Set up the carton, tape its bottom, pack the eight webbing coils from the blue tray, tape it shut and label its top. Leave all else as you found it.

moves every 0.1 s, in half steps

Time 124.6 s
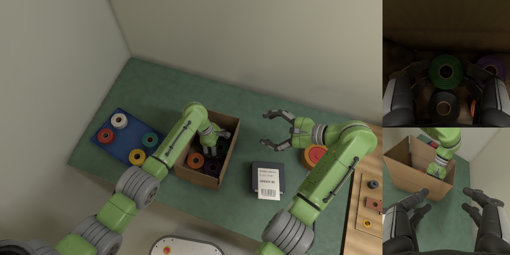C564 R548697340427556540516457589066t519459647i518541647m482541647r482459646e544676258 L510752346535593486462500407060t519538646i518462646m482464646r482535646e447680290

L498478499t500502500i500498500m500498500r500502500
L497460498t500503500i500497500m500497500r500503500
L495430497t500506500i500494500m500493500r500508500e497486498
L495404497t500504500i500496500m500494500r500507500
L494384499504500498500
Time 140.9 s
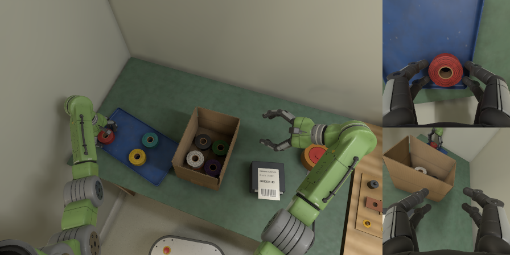C564 R548697340427556540516457589066t519459647i518541647m482541647r482459646e544676258 L387753365500600500443500418071t518544647i518457647m482457646r482543646e403694290

hold
hold
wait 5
Lt500494500i500505500m500506501r500494501
Lt500489500i500511500m500512501r500488501
Lt500488500i500512500m500512500r500488500
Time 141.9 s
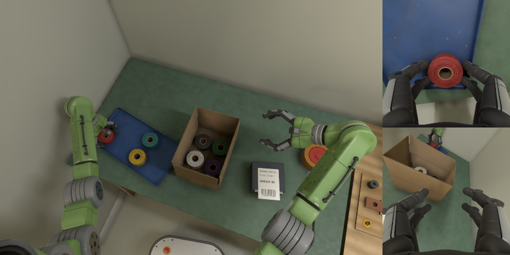C564 R548697340427556540516457589066t519459647i518541647m482541647r482459646e544676258 L387754365500600500443500418059t518537647i518462647m482463647r482536647e403694290

Lt500498500i500504500m500504500r500496500
Lt500495498i500508498m500507498r500494498
L499498497t500490498i500515497m500513497r500488497
L499490497t500489498i500516497m500514497r500486497
L499474497
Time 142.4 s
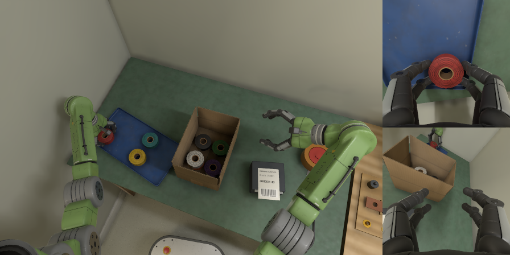C564 R548697340427556540516458589066t519459647i518541647m482541647r482459646e544676258 L386753365500600500443500418056t518536646i518464646m482466646r482534646e403694289

L509456496
L528438495501498498500
L557432493499496497500
L588434491500496496500
L609442487499494495500
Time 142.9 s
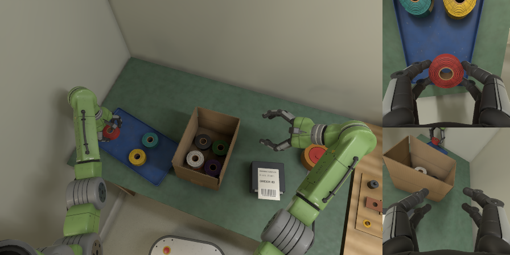C564 R548697340427556540516458589066t519459647i518541647m482541647r482459646e544676258 L400737364502600501445502416056t518536646i518464646m482466646r482534646e407690288

L617442484500494493500
L618438487500494493500e541472496
L616436486500494493500e540472502
L614436487500494493500
L612434486500494493500
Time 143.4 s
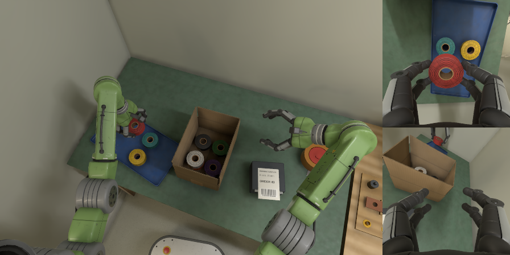C564 R548697340427556540516457589066t519459647i518541647m482541647r482459646e544675258 L428723361506600502450505414056t518536646i518464646m482466646r482534646e418682286

L612434486500494493500
L614434487500494493500
L615440488500494493500
L618446487499494490500
L619454485499494490500
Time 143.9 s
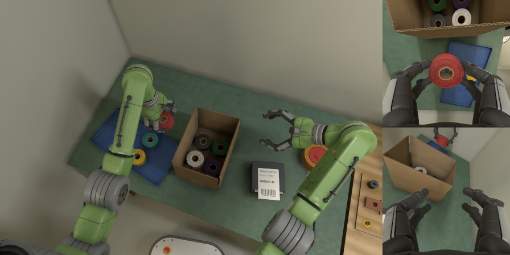C564 R548697340427556540516457589066t519459647i518541647m482541647r482459646e544675258 L462706358513599502456507411056t518536646i518464646m482466646r482533646e429670287

L620462484501494491500
L623472483501492491500
L622482485501492491500
L605488486501494491500
L576492488501496494500
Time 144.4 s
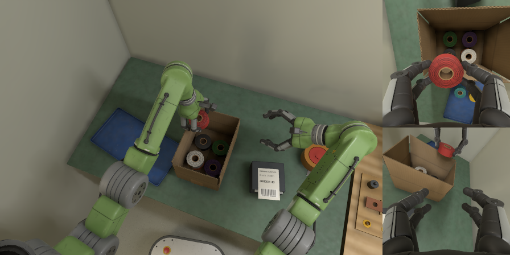C564 R548697340427556540516457589066t519459647i518541647m482541647r482459646e544675258 L493701354519598502462509408056t518536646i518464646m482466646r482533646e443663289

L542496494
L514498496
hold
hold
L497498498501500498500
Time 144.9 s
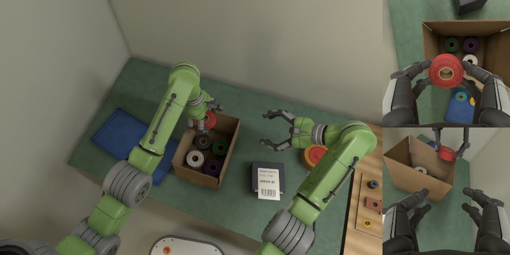C564 R548697340427556540516457589066t519459647i518541647m482541647r482459646e544675258 L496700354520598503463510408056t518536646i518464646m482466646r482533646e445662289

hold
hold
hold
hold
L494498499
hold
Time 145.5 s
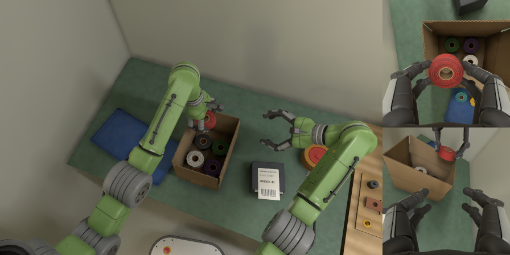C564 R548697340427556540516458589066t519459647i518541647m482541647r482459646e544675258 L497700354520598503463511408056t518536646i518464646m482466646r482533646e445663289

hold
hold
L495518497500500504500
L493542496498500508500
L491576492497500512500
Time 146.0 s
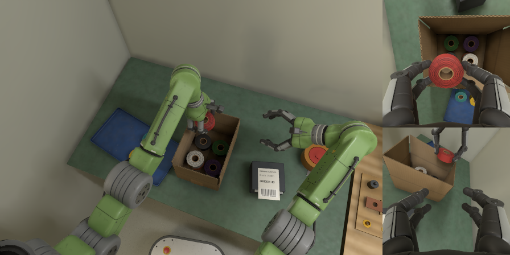C564 R548697340427556540516457589066t519459647i518541647m482541647r482459646e544675258 L496703354518598503462509408056t518536646i518464646m482466646r482533646e445664289

L488602493499498518500
Re501498503 L487616495497498521500e515552502
Re502508504 L490612497498500520500e512528507
L494602499499500513500
L495588501
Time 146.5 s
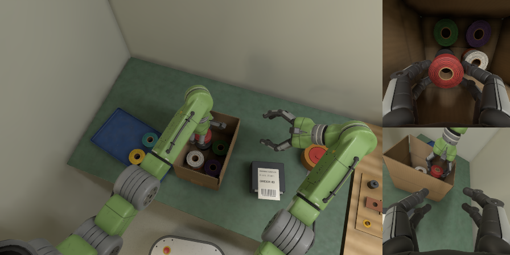C564 R548697340427556540516458589066t519459647i518541647m482541647r482459646e544676258 L493733353501600500462500407056t518536646i518464646m482466646r482533646e449673289

L496570500502500501500
L497550498
L498530496
L497516498
L498504499500500500500
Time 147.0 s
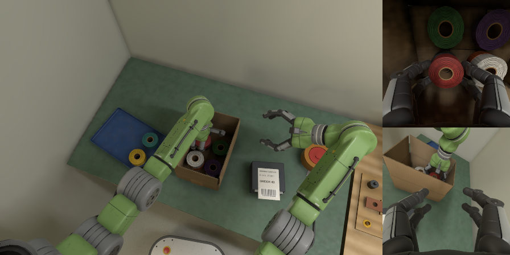C564 R548697340427556540516457589066t519459647i518541647m482541647r482459646e544676258 L493746353500600500462500407056t518536646i518464646m482466646r482533646e449678289

hold
hold
hold
L497496498t500495499i500508499m500506499r500494499
L497494498t500499500i500501500m500501500r500499500
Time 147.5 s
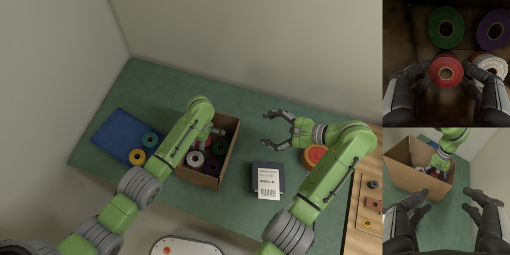C564 R548697340427556540516457589066t519459647i518541647m482541647r482459646e544676258 L493746353500600500462500407056t518536646i518464646m482466646r482534646e449678289

L498492496t500501500i500499500m500499500r500501500
L498490496t500502500i500498500m500498500r500502500
L497478498t500502500i500498500m500498500r500502500
L497460498t500503500i500497500m500497500r500503500
L499430497500500496500t500506500i500494500m500493500r500508500
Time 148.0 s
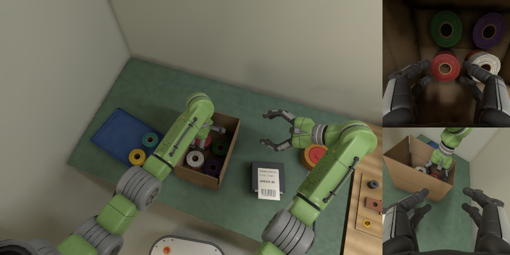C564 R548697340427556540516458589066t519459647i518541647m482541647r482459646e544676258 L493740353500600500462500407063t518539647i518461647m482463646r482537646e449676289

L500404496501500494500t500505500i500495500r500507500
L502384497503500488500t500503500i500497500
L504374498501500482500
L500376500500502479500
L490390506500502479500
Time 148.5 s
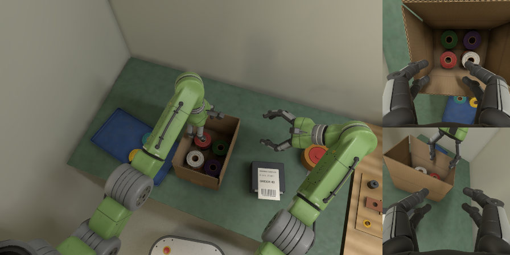C564 R548697340427556540516457589066t519459647i518541647m482541647r482459646e544676258 L494709353515599502462508408071t518543646i518457647m482457646r482543646e445665288

L456432509495504481500
L420476511488508484500
L391516513486512488500
L381538515488512489500
L380556512487512490500
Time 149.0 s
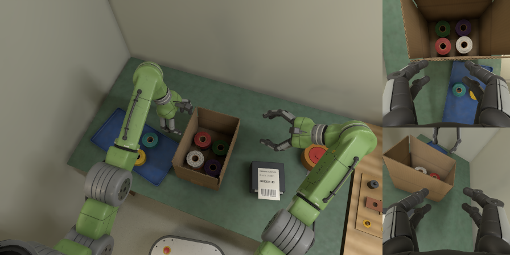C564 R548697340427556540516457589066t519459647i518541647m482541647r482459646e544676258 L471709357527596492455505411071t518543646i518457647m482457646r482543646e432663289

L385564508488512493500
L393574505490512494500
L398580506491510495500
L402584506495510497500
L410584504498510496500
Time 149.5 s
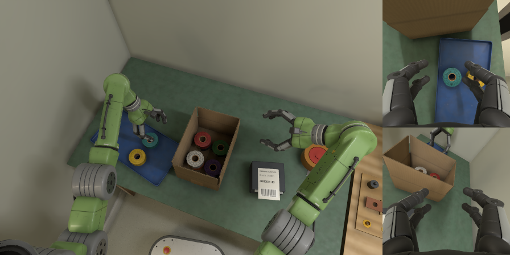C564 R548697340427556540516457589066t519459647i518541647m482541647r482459646e544676258 L444730359531593481446500416071t518543646i518457647m482457646r482543646e419671293

L431568500498510499500
L454544499498506499500
L478520499
L492506498
hold
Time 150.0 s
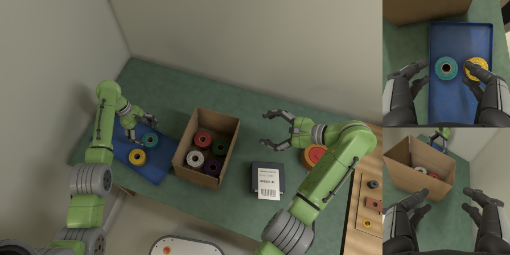C564 R548697340427556540516457589066t519459647i518541647m482541647r482459646e544676258 L436738359531593479443500418071t518543646i518457647m482457646r482543646e415676295

hold
hold
hold
L501498498
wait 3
L499510497
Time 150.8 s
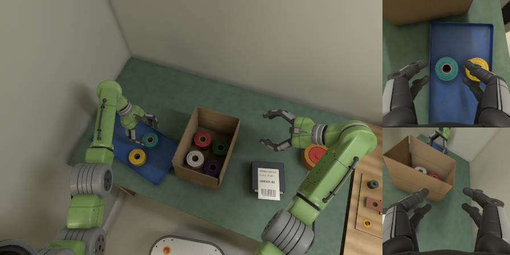C564 R548697340427556540516457589066t519459647i518541647m482541647r482459646e544676258 L436738359531593479443500418071t518543646i518457647m482457646r482543646e415676295

L498526496
L498542496
L496552495
L498552496
L498542496
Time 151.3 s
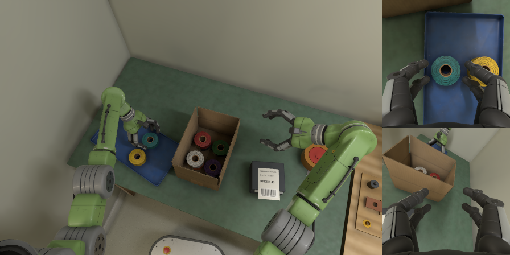C564 R548697340427556540516457589066t519459647i518541647m482541647r482459646e544676258 L436748359531593478443500418071t518543646i518457647m482457646r482543646e415681296

L499526497
L499516497
L499508497
hold
L499500497
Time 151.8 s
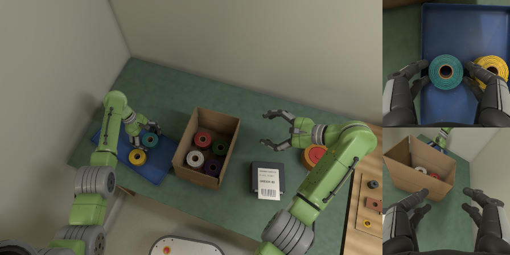C564 R548697340427556540516457589066t519459647i518541647m482541647r482459646e544676258 L436753359531593479444500417071t518543646i518457647m482458646r482543646e415683296

Lm500498500
Lt500497500i500503500m500503500r500497500
Lt500491500i500508500m500508500r500491500
Lt500488500i500512500m500512500r500488500
Lt500498500i500504500m500504500r500496500
Lt500495499i500509499m500508499r500492499
Lt500490498i500516497m500514498r500488498
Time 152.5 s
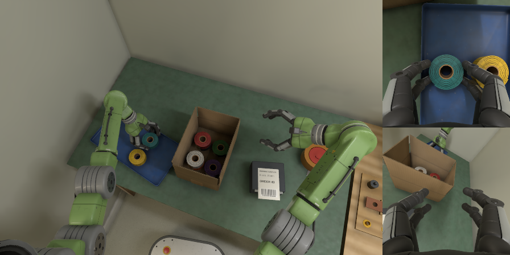C564 R548697340427556540516457589066t519459647i518541647m482541647r482459646e544676258 L436753359531593479443500418059t518538647i518463647m482464646r482536646e415683296

L499496497t500488497i500517496m500516497r500485497
L499484497t500488498i500516497
L499466497m500514497
L506440494503500499500
L518414489503498499500
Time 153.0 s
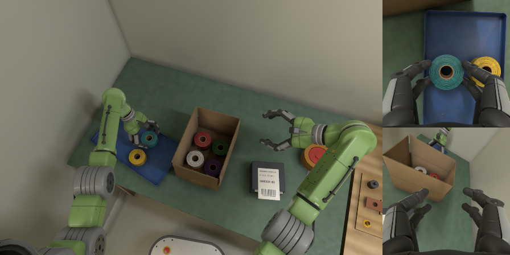C564 R548697340427556540516458589066t519459647i518541647m482541647r482459646e544676258 L436749359531593479444500417056t518536646i518464646m482466646r482535646e415680294

L536398481504496498500
L552392474505496496500
L561392470506494494500
L565392471506494494500e520466470
L572398467506492494500e521474471
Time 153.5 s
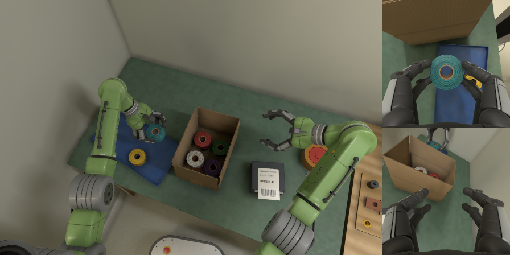C564 R548697340427556540516458589066t519459647i518541647m482541647r482459646e544676258 L448722354534593486447507415056t518536646i518464646m482466646r482535646e419671285

L580406465507492492500e523488472
Re501500503 L590420460508490493500e528504472
L597438452508490493500
L604456444507490495500
L607474442507490495500
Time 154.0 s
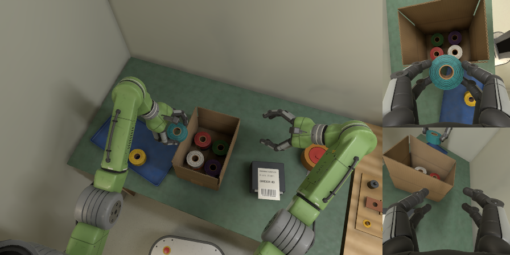C564 R548697340427556540516458589066t519459647i518541647m482541647r482459646e544676258 L474701342540592497456516412056t518536646i518464646m482466646r482535646e426670275

L608490437507490495500
L600498438506492494500
L577502450505494496500
L549502466502496497500
L523502483
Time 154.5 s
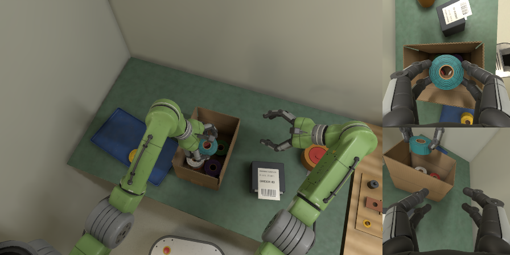C564 R548697340427556540516457589066t519459647i518541647m482541647r482459646e544676258 L497700330542591505463522410056t518536646i518464646m482466646r482535646e432674266

L504500493501500498500
L497500498
hold
hold
hold
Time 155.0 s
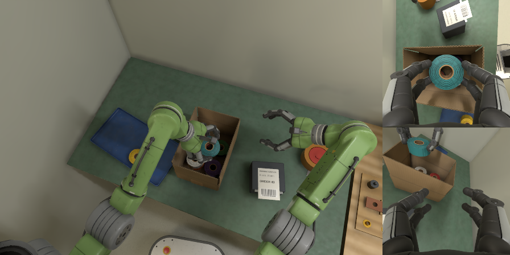C564 R548697340427556540516457589066t519459647i518541647m482541647r482459646e544676258 L499701329543590505463523410056t518536646i518464646m482466646r482535646e432674266

L501518498496500500500
L504542498492500502500
L506576497484500507500
L510602494481500510500
L509614492479500509500
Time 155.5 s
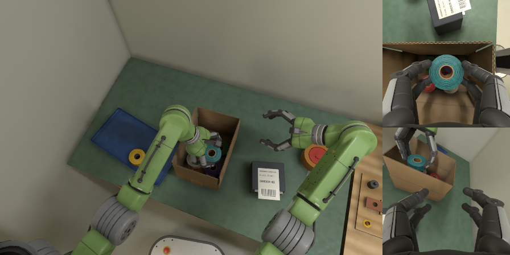C564 R548697340427556540516457589066t519459647i518541647m482541647r482459646e544676258 L501719328538592494462509408056t518536646i518464646m482466646r482535646e434677269

L507612488483500506500
L503602488488500505500
L499590490494500503500
L497570494
L498550496
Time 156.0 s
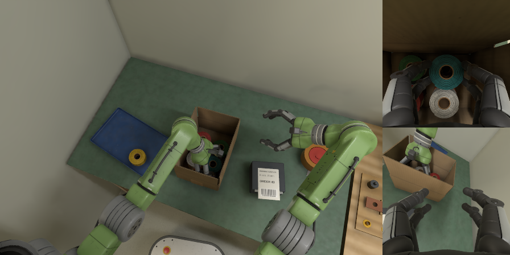C564 R548697340427556540516457589066t519459647i518541647m482541647r482459646e544676258 L502743326534593486462500408056t518536646i518464646m482466646r482535646e436685271

L497532498501498498500
L498516499
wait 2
L497498498
hold
Le503524506
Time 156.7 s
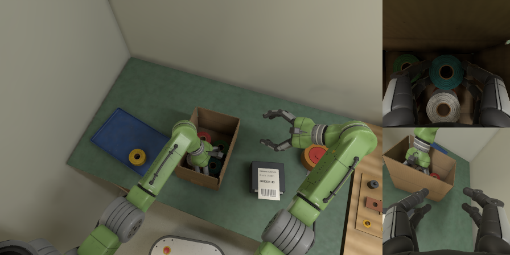C564 R548697340427556540516457589066t519459647i518541647m482541647r482459646e544676258 L502746326535593486463500407056t518536646i518464646m482466646r482535646e436687270

Le503524506
Le503520506
Le503518506
Lt500494499i500508499m500507499r500493499
L497496498t500501500i500501500m500501500r500499500
L497494498i500499500m500499500r500501500
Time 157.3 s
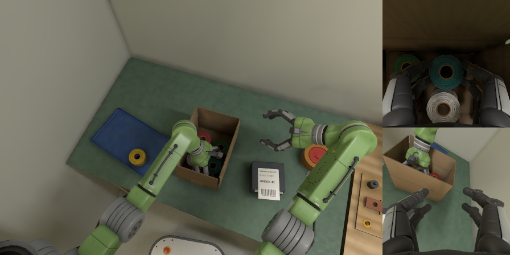C564 R548697340427556540516457589066t519459647i518541647m482541647r482459646e544676258 L502746326535593486463500407058t519537646i518463646m482465646r482535646e436688270

L497492498t500502500i500499500m500498500r500502500
L497484498t500502500i500498500m500498500r500502500
L497472498t500502500i500497500m500497500r500503500
L497446501t500505500i500494500m500493500r500507500
L498414503504500498500t500504500i500495500r500506500
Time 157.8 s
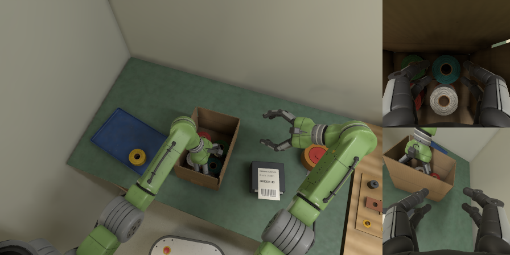C564 R548697340427556540516458589066t519459647i518541647m482541647r482459646e544676258 L502737326535593487463501407067t519542646i518459647m482460646r482541646e436685270

L494390506509500496500
L489378507517500494500
L483374509521502491500
L474378508521502491500
L453402514516502493500
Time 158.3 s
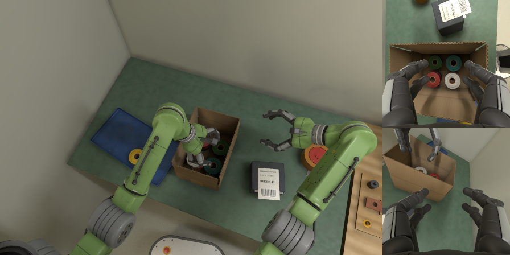C564 R548697340427556540516457589066t519459647i518541647m482541647r482459646e544676258 L498706329542591502463519409071t519544646i518457646m482457646r482543646e433676267

L422440524507506495500
L396480533499508497500
L383510534494510499500
L381536531493510500500
L383556523492510502500
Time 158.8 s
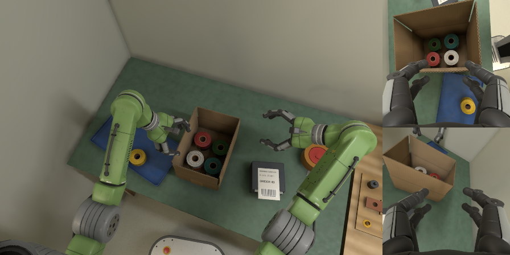C564 R548697340427556540516458589066t519459647i518541647m482541647r482459646e544676258 L470706337544590497456518412071t519544646i518457646m482457646r482543646e424675269

L388570514493510505500
L394576508492510507500
L398580506491508508500
L396580505492508509500
L393578505492510509500
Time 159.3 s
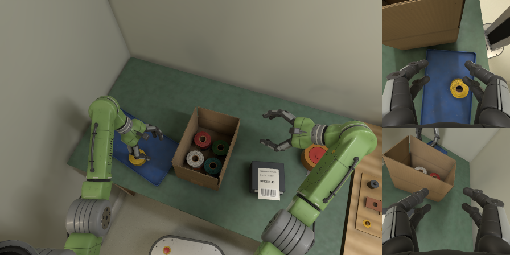C564 R548697340427556540516457589066t519459647i518541647m482541647r482459646e544676258 L442726339538592486448509415071t519544646i518457646m482457646r482543646e416679271

L392572507491510511500
L405558505491508511500
L429540503493504508500
Re501498503 L458522501497502505500e489516515
hold
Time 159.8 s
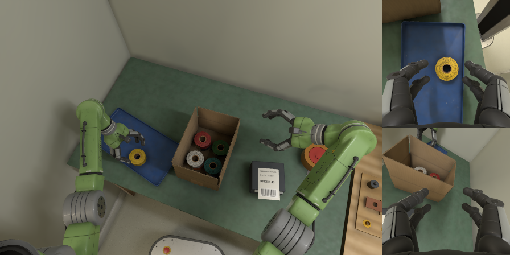C564 R548697340427556540516457589066t519459647i518541647m482541647r482459646e544676258 L424738341532592479444500417071t519544646i518457646m482457646r482543646e410683277

hold
L501496498
hold
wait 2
L501500498
hold
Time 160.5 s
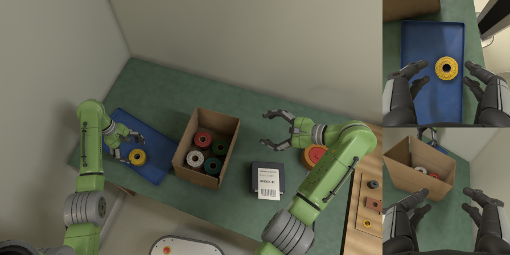C564 R548697340427556540516458589066t519459647i518541647m482541647r482459646e544676258 L424738341531593479444500417071t519544646i518457646m482457646r482543646e410684277

hold
hold
L499510497
L498526496
L498542496
L496552495
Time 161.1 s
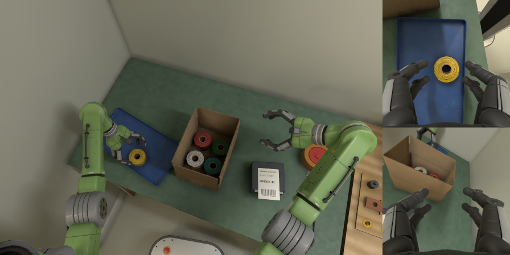C564 R548697340427556540516457589066t519459647i518541647m482541647r482459646e544676258 L424742341531593479444500417071t519544646i518457646m482457646r482543646e410687277

L498552496
L499542497
L499528497
L499518497
hold
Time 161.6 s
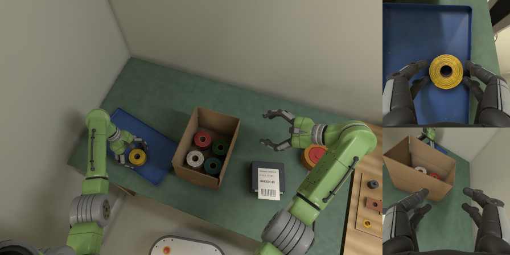C564 R548697340427556540516457589066t519459647i518541647m482541647r482459646e544676258 L423753340531593479444500417071t519544646i518457646m482457646r482542646e410692277

hold
hold
Lt500494500i500506500m500506500r500494500
Lt500488500i500511500m500512500r500489500
Lt500488500i500512500m500512500
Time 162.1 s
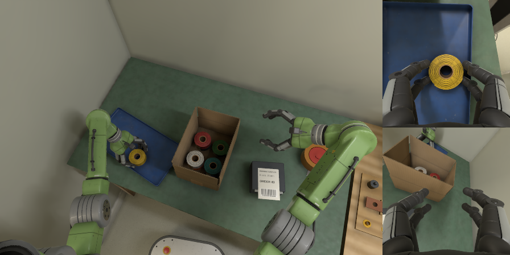C564 R548697340427556540516457589066t519459647i518541647m482541647r482459646e544676258 L423753340531593479443500418061t519538646i518461647m482461646r482538646e410692276

Lt500497500i500505500m500506500r500495500
Lt500494499i500512498m500509499r500491499
Lt500489498i500518496m500515497r500485497
L498492499
L498480499
L505456499i500516497
